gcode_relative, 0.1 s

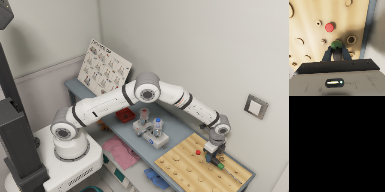R 541 -457 877, -1 0 -100, 100 -2 -1, 33. Base. Camera -249 -807 1873, 54 57 -62, 74 -68 2

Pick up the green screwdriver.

G91 G1 X0.4 Y1.8 Z7.1 A1.0 B-0.2 C-0.5 S0.3
